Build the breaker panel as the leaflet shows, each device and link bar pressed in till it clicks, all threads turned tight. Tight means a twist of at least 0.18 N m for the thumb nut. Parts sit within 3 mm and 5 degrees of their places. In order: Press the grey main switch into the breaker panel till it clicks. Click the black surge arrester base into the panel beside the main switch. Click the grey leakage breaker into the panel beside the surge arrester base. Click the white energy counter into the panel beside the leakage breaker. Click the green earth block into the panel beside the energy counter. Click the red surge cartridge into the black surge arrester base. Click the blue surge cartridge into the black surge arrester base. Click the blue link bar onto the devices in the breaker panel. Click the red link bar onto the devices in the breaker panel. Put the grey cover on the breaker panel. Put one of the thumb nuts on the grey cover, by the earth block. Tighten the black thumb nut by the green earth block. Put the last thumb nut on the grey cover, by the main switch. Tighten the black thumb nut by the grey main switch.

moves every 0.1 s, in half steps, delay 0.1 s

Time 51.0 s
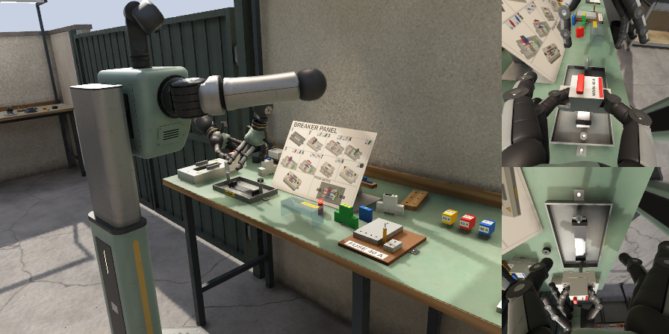C517 R495617638477595522430499428104t500438645i523602629m500560647r477602629e542537556 L475619665556550434424500435038t500529644i523421645m500474646r477421645e361563721

hold
L499516492
L499536488
L499550490
L499556494e514522495
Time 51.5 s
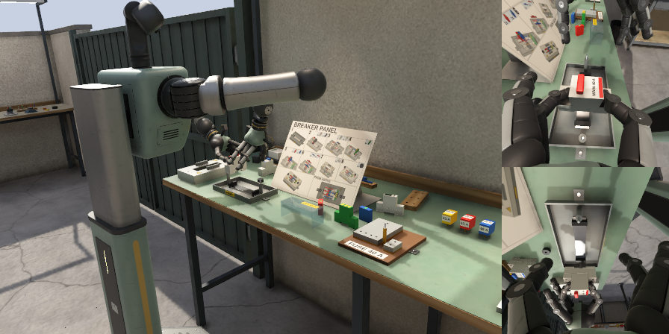C517 R495617638477595522430499428104t500438645i523602629m500560647r477602629e542537556 L476622664556550434424500435038t500529644i523421645m500474646r477421645e362566721

L498546496e512514497
L498530498
L498512498
hold
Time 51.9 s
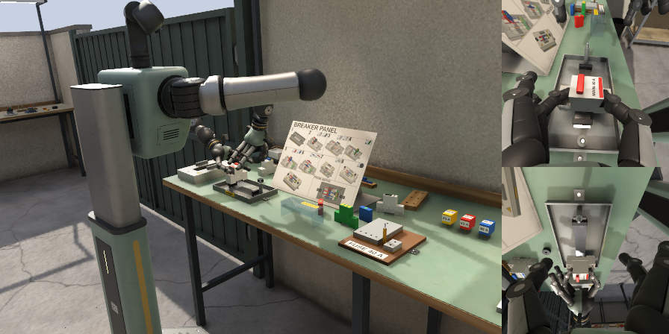C517 R495617638477595522430499428104t500438645i523602629m500560647r477602629e542537556 L476633663556550434424500435038t500529644i523421645m500474646r477421645e364569720

L498498498
hold
hold
L494512505
L493526509
